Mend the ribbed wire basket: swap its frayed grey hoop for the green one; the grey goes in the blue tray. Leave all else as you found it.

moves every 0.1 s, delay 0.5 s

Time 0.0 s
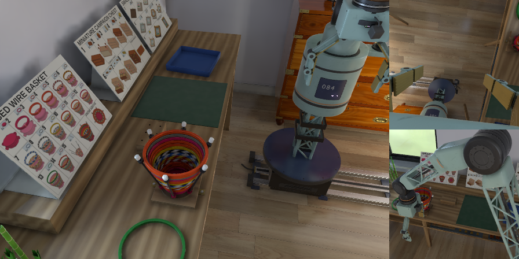C540 R614619445500600500402500520176e652468535

hold
R492500499500502500500
R480500498500505500500
R465500496500509500500
R454500495500512500500
R447501494500513500500
R446501494500513501500
R446500494500513501500
R446500494500514502500
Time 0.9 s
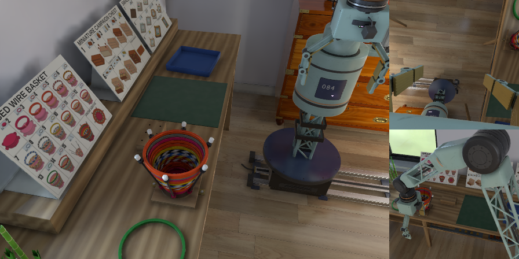C540 R606619445500600500404500527176e649470534

R445501493500514502500
R447501493500513502500
R446500494500513502500
R446500494499514502500
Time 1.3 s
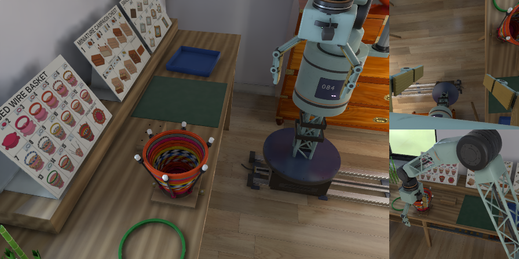C540 R584619442502600500411501545176e636475528

R446501494499514502500
R445501494500513503500
R446501493500513503500
R446501493500513502500
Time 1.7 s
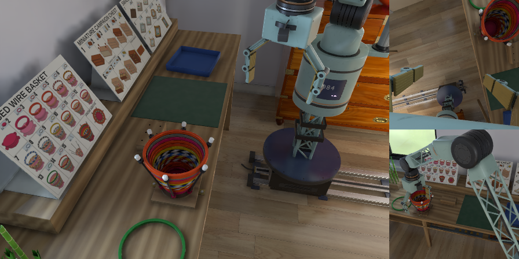C540 R561619439502600501422501562176e623483523

R447501494499513502500
R448501493499513502500
R456500494499511502500
R467501495499508502500
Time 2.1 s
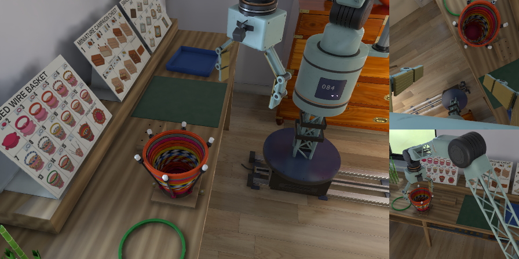C540 R538619436502600501436500577176e609492518

R481500498500505502500
R493500499
hold
R501499500499500502500
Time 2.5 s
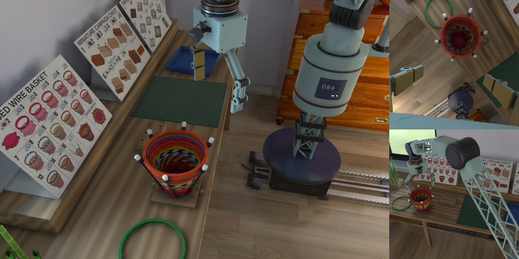C540 R517619434502600500451501587176e596503514

hold
hold
hold
B500495500
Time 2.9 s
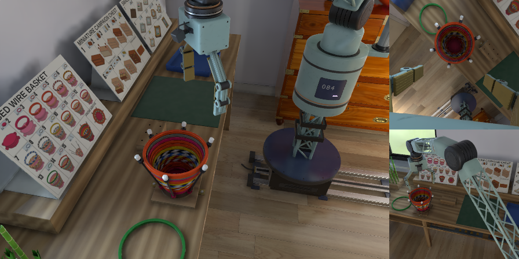C540 R512619433501600501455500589176e593507513

B500483500
B500469500
B500462500
B501465500
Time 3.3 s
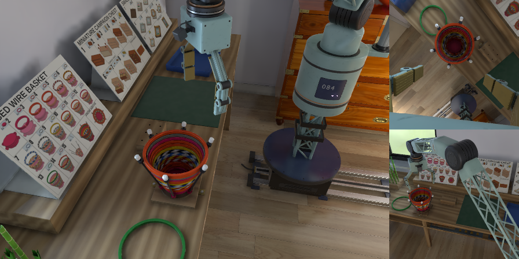C540 R512619433500600500455500589176e594506513

B501479500
hold
hold
hold
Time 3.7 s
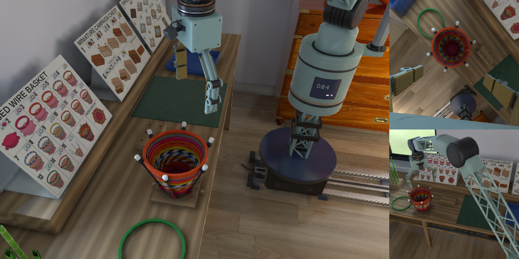C540 R499619436500600500455500589176e583505515

hold
hold
hold
R500501499500499500460
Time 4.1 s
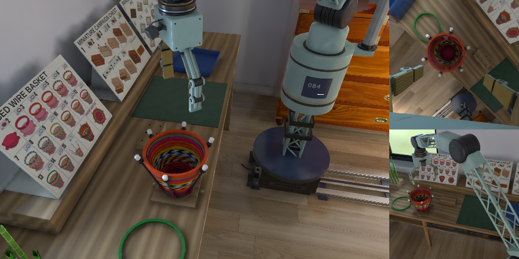C540 R496619436501600500455501589176e577506516

R499504493499497502460
R497508486497494504460
R497512479496490506460
R495515474495487508460
R495516471494486509460
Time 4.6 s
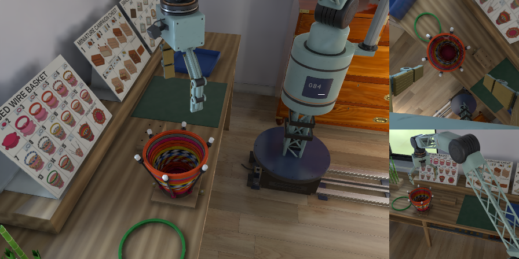C540 R496619436500600500455500589176e578506516

R495516470493485509460
R495516470493485510460
R494516470493486510460
R494517471493486509460
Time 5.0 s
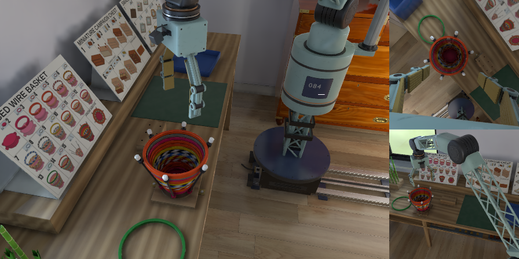C540 R495624428493600495443501582126e579507513

R494516471493485509460
R495517470493485510473
R495517470493486509500
R494519471493487508500
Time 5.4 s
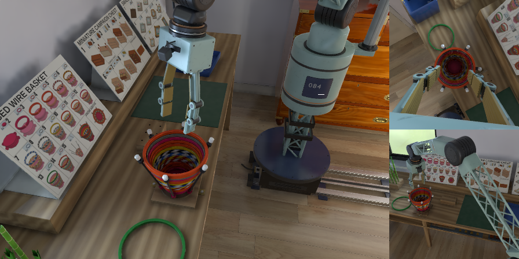C540 R493631415484597485427499568068e581508510

R492523474494489507500
R493523482495493505500
R494519489
R496510496498500501500
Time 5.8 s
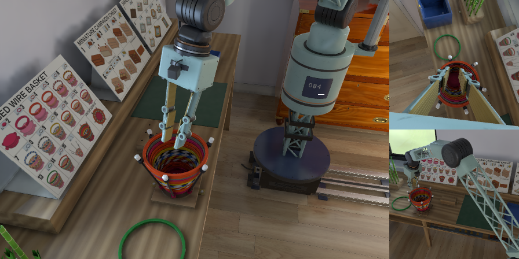C540 R491638404478594474416495554027e581511506

hold
R500499500
hold
hold
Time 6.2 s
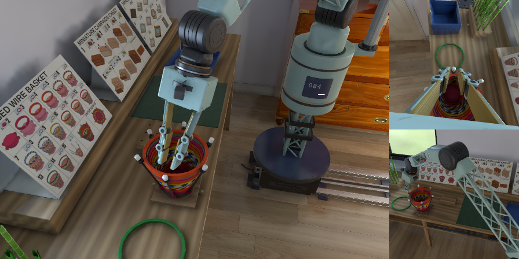C540 R488647394475591466410491542027e578517502

hold
R498508497
R496516494
R495520492
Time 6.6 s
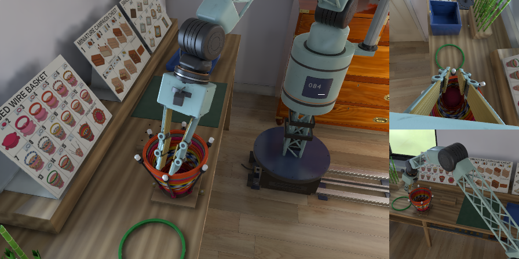C540 R488648394474590465410491543027e578517502

R496516493
R497509496
hold
hold
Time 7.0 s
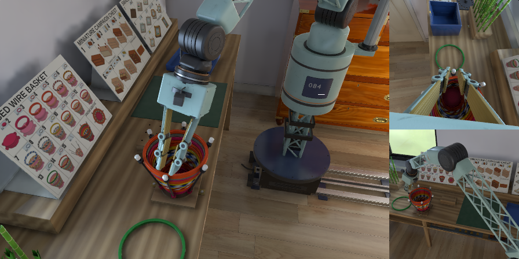C540 R487652392474590465410491543027e577520501

R501499500500500500473
R500501500500500500500
hold
hold
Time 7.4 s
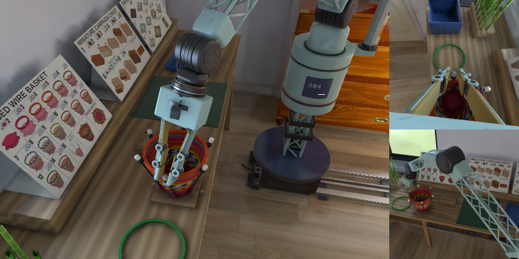C540 R486656390474590465410491543027e575523498

hold
hold
hold
hold
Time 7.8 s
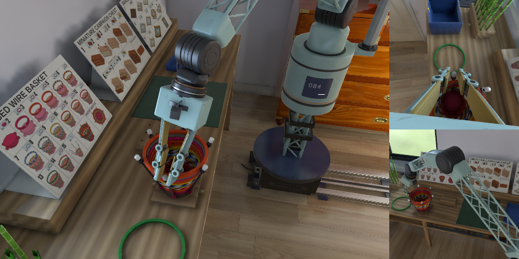C540 R486656391474590465410491543014e575523499

R500489496
R499478492
R498469490
R497469489
R498469488
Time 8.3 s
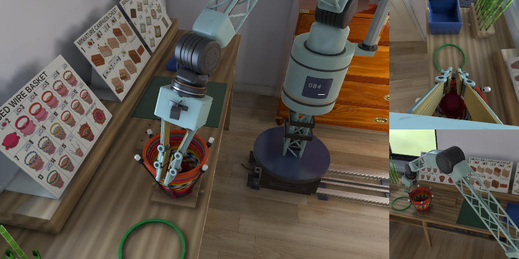C540 R486656391474590465410491543013e575523499

R498468488
R497469488
R497469488
R497469488
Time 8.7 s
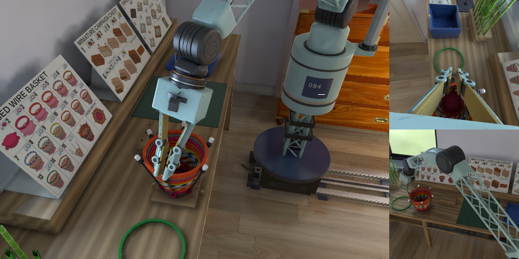C540 R485645387474590465410491543013e577522499

R497468488
R497468488
R497469489
R496469493499499500500
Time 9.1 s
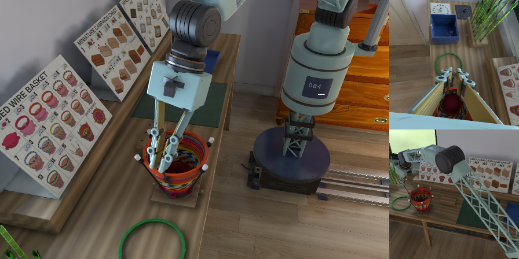C540 R484631382475590465410491543013e578521498

R494469501498498500500
R490478521496496500500
R486488540494494500500
R485493552493492499500
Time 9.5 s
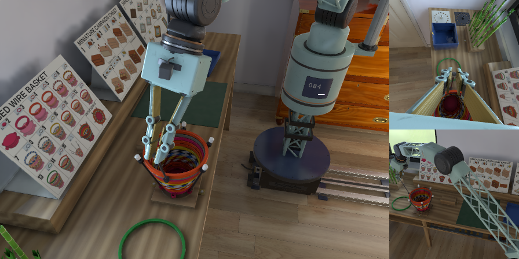C540 R483618377474590465410491543013e579523497

R485494554494492498500
R485495554496492498500
R485495553496492498500
R485495552496492498500
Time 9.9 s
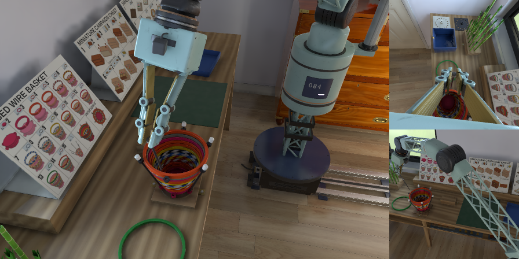C540 R478608387476588458408492537013e578515505

R485495552496492499500
R485495552496492499500
R485495553495493499500
R485496552495493498500
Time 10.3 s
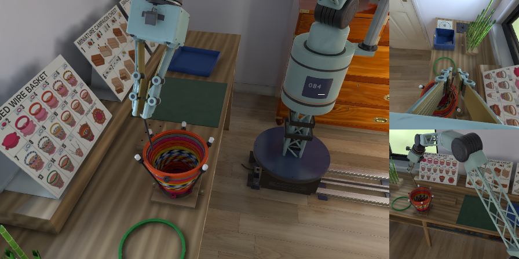C540 R473606407481584450404495528013e575503523

R485498552495492498500
R485502552496491498500
R485508551496492499500
R486517548495493499500
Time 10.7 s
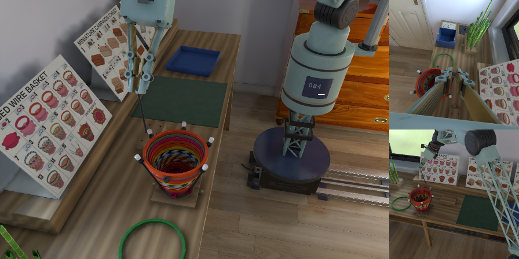C540 R466603429486580442402497518013e571497539

R487525545495493499500
R489536538496494499500
R491543531498495499500
R494548521499497499500
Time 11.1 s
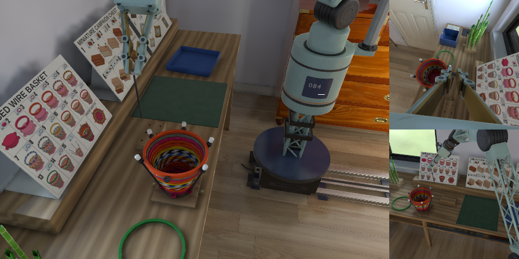C540 R459605453495575434400499506013e564496552

R496551515499498499500
R498549507
R499542504
R500532502
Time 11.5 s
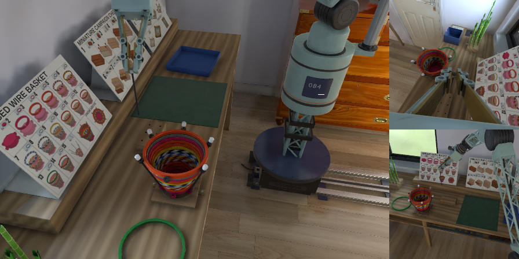C540 R455618467501571430400500499013e553503561

R500523501
R500512500
hold
hold
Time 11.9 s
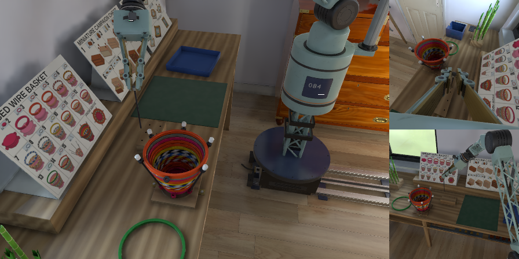C540 R454640471503570429400501496013e544512561

hold
R500501500
R500502499
R499504499
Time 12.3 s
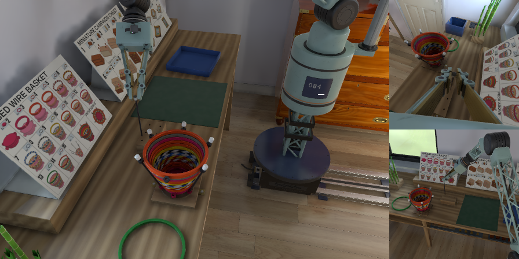C540 R454644471503571429400500497013e542515560

R499505499
R499506499
R500506499
R500506500
